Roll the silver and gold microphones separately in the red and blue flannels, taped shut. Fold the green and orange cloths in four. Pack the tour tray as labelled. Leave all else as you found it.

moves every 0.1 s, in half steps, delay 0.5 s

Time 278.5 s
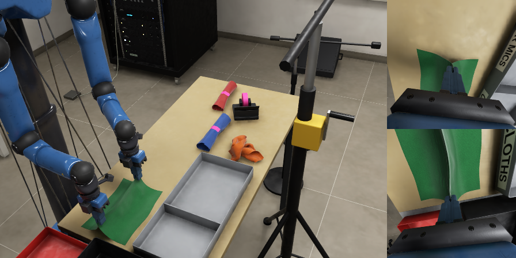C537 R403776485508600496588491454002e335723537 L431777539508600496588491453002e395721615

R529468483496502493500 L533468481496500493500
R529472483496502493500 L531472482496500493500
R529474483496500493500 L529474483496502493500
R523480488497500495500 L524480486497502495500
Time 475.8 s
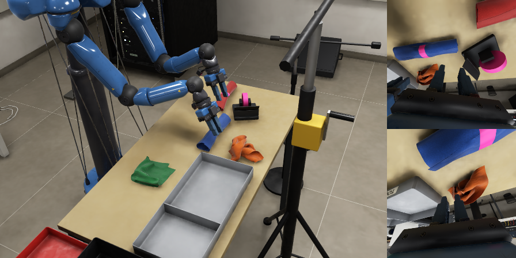C537 R515768591538585463569500572018e417738631 L524759646528592472577496564033e453742708

R513520494498502496500
R505510497
hold
hold
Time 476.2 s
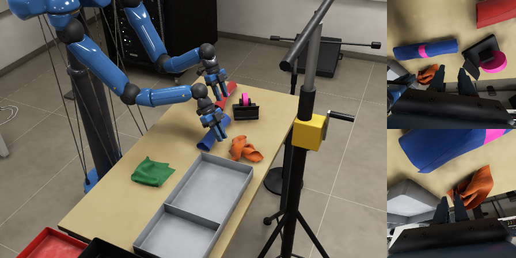C537 R519777589539583460571501570018e419736631 L524759646528592472577496564033e453742708

R503510496
R508520489500500500503
R511522486
R511522486
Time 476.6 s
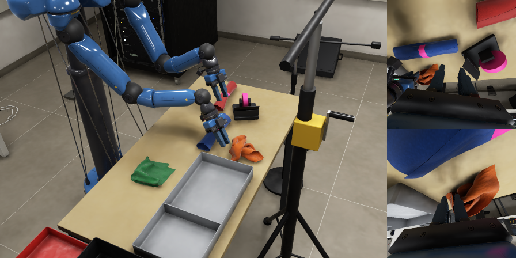C537 R522782587539582458572500569018e421735630 L524759646528592472577496564033e453742708

R508520489
R507516492
R506512495
R505508497500500500493
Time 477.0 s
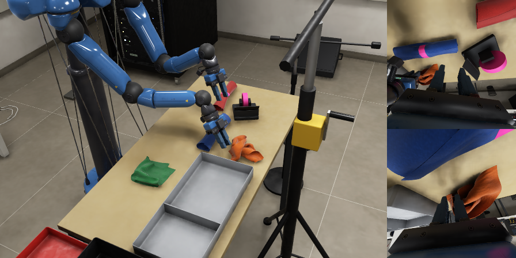C537 R523784586539582458572500569018e422734630 L524759646528592472577496564033e453742708

R504504500
R503502501500500500479
R502500504
R502498504
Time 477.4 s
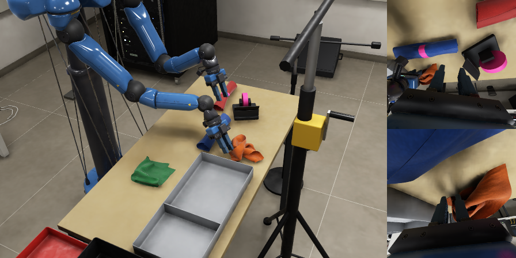C537 R525788584539582458572500569021e425731628 L524760646528592472577496564033e453742708

hold
R501500502
hold
hold
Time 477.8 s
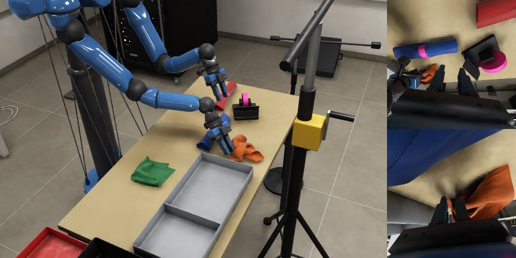C537 R526790583539582458572500569021e427730628 L524759646528592472577496564033e453742708

hold
hold
R494488501501496502500 L500500500498500501500
R489476501504492503500 L500500500498498501500
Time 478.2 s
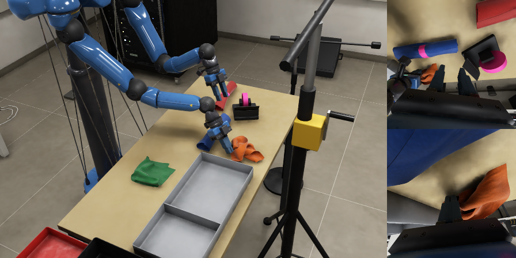C537 R527790584539582458572500569002e427729628 L524759646528592472577496564033e453742708

R488470499504490503500 L501498497498498501500
R489468496504488503500 L503498496496498502500
R492470493504482504500 L504500496496496500500
R496470493508478507500 L504500496496496500500
R497470490511474508500 L504500496496496502500
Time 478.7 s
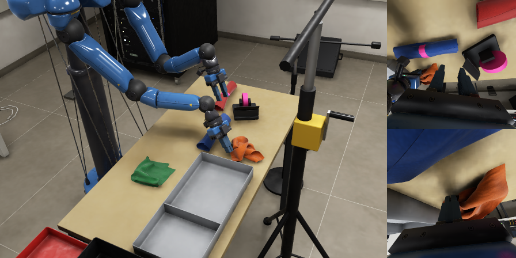C537 R526788584540582460571501571002e426730628 L524760646527592472576497564033e453742708

R498472487513470507500 L508500494496496502500
R498474487513468507500 L507500492496496502500
R498474487511468508500 L504500491496496502500
R496478487508468507500 L506502490496494502500
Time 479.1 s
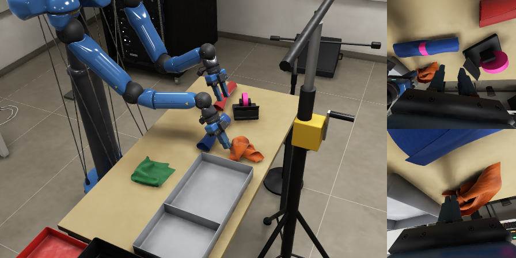C537 R524782583541585468562500578002e423732626 L525760645528591470575499566033e454742708

R496480488503470505500 L508506485497494504500
R497482490497472504500 L510510479497494504500
R496484488495474503500 L510516475496492502500
R496486488492472502500 L509522469496492502500
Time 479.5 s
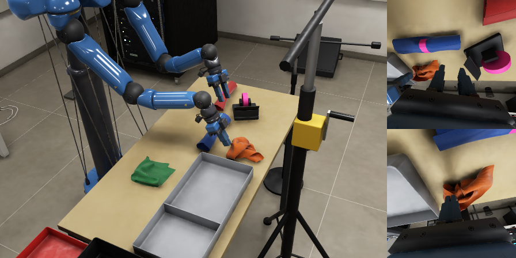C537 R524775580542590485543495590001e425729620 L526760643527591468573502569033e454741708

R496486488491472500500 L509524464495492503500
R496486488489472501500 L510526462495492503500
R497488490489472501500 L509528460496492504500
R497490490489472501500 L511528459496490504500
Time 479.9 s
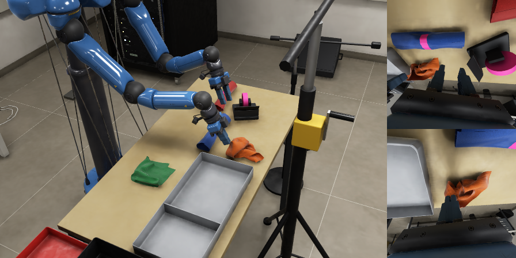C537 R523771578541591495521496598001e427725615 L528762639527591468569505572033e456740706

R496490491489474501500 L511530459496490502500
R496492493489476501500 L509528460496492502500
R496494493489480501500 L508526462496494502500
R497494495491484500500 L508524467496494502500
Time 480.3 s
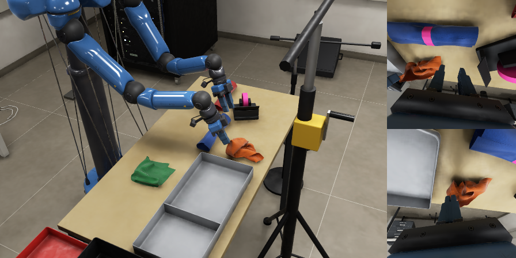C537 R522768575541591497499503600001e427723613 L530768631526590466564509576033e457737703

R498496496493488499500 L505522470496494502500
L505518475496494502500
L504514482
L502506490498498501500
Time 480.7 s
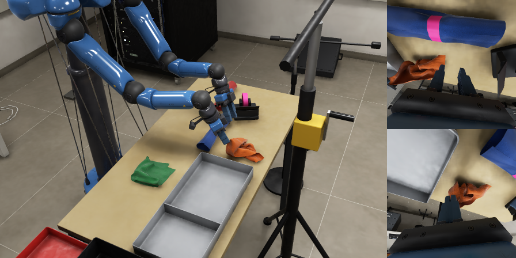C537 R522767573541591498480511597001e427723612 L533774622527590466559513580033e460733698

hold
hold
hold
R500498500
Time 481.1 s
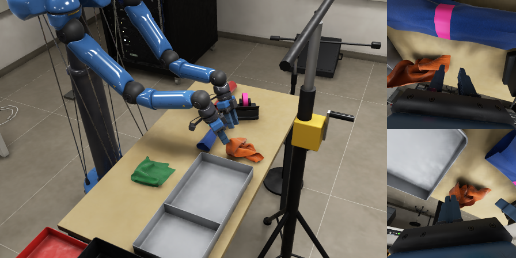C537 R521766572541591497473515595001e427723611 L534779616527590465555516582033e462729694

hold
hold
hold
hold
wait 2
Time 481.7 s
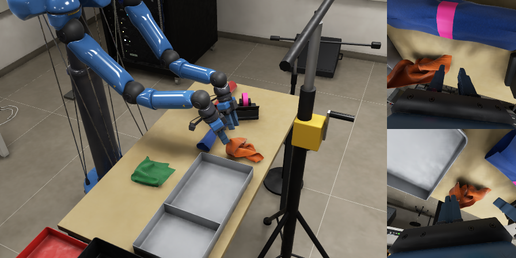C537 R521766573541591497473515595001e427723611 L534780615527590465554517582033e463728693

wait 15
L504514494503500505500
L504528487507500510500
L506532486508500512500
L505532488505500511500
L505528493
L504522498501500502500
L502516499
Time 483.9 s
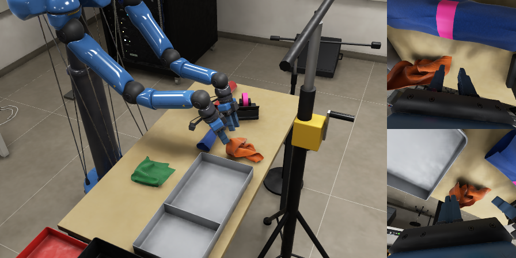C537 R521766573541591497473515595001e427723611 L535781614525590465554517583033e464727692

L502510499
L500506500
L500502500
hold
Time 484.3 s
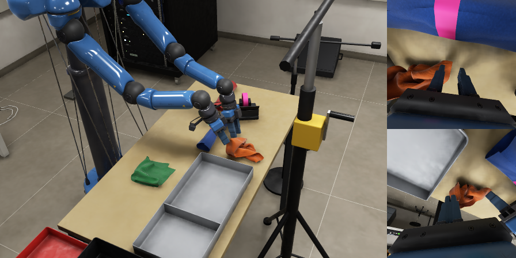C537 R521766572541591497473515595001e427723611 L536788611519593469553517583033e470716685

L498498501500500500496
hold
hold
L500500500
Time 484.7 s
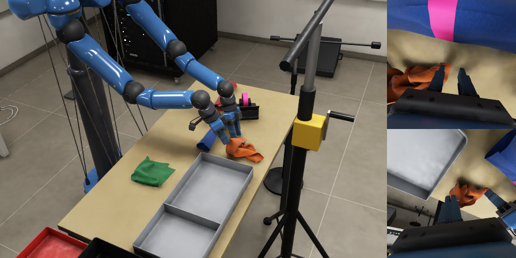C537 R521766572541591497473515595001e427723611 L536791611518593469553517583033e472712684

L500500500500500500495
L499500498
L498500496500500500495
L497500495
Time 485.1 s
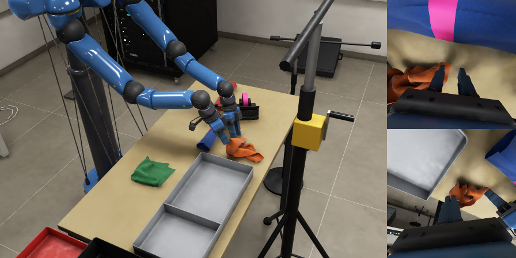C537 R521766572541591497473515595001e427723611 L536791611518593469553517583031e472713684

L496500496500500500495
L496500496
L496500496500500500486
L497500495
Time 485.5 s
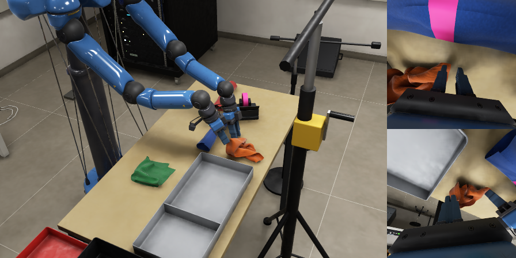C537 R521766572541591497473515595001e427723611 L536791611518593469553517583019e472712684

L497500495
L495500494
L495500494
L496500496
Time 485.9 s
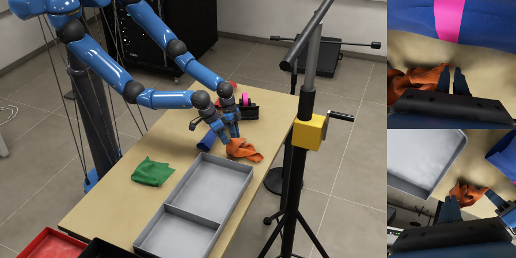C537 R521766572541591497473515595001e427723611 L535792610518593469553517583008e472711683

L496500497
hold
hold
hold
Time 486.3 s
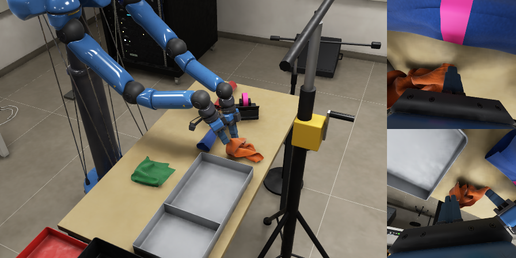C537 R521766572541591497473515595001e427723611 L535792609518593470553517583000e472709681

L504488504495502498510
L504476509492502497518
L502476513490502498500
L504476509490502498528
L504480507491502500500
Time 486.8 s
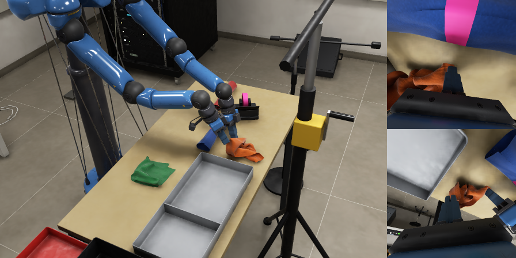C537 R521766572541591497473515595001e427723611 L534792608518593469553517583000e472707680

L504482504493504499529
L504486503496504500500
L504490503496502500500
L501494502
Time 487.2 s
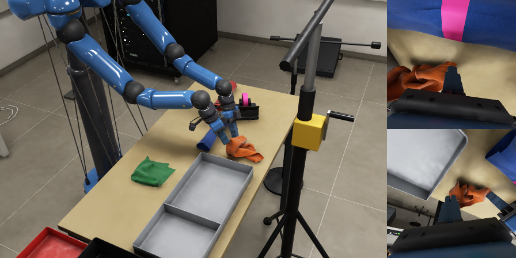C537 R521766572541591497473515595001e427723611 L535789609519592466554520582000e469718686

hold
L500498500
hold
hold
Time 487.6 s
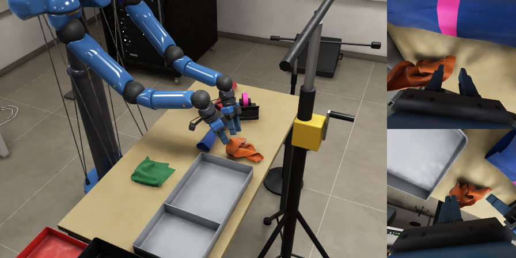C537 R521766572541591497473515595001e427723611 L536784611519590460556524579038e468722690

hold
hold
Re502506499 Le499510503
R498498501e504514498 L500498500e499522503
R500496500e504522498 Le499530503
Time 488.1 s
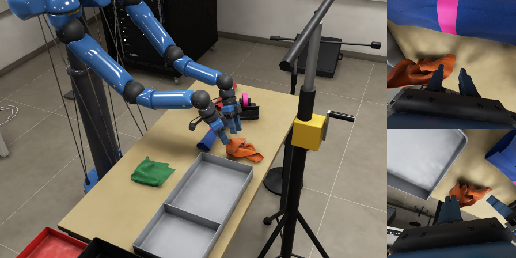C537 R521766572541591497473515595001e427723611 L536783611518589458556525579038e468723690

Re505524497 L500498500e499534503
R500498500e505526497 Le499534503
Re505524497 Le500532500
R498500501e505520497 Le500526500
Re504514498 L500500500
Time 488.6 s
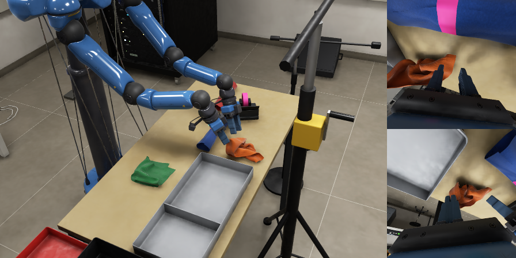C537 R521766572541591497473515595001e427725611 L536783611518589458556526579038e468725691

hold
hold
hold
hold
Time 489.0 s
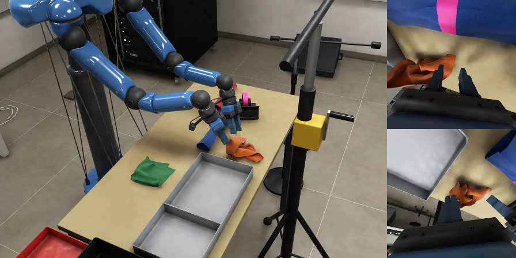C537 R521766572541591497473515595001e428730611 L536783611518589458556525579038e467732691

L498504501507496496497
L497510499516492492494
R500500500 L496516497520490490500
L498516496521490489491
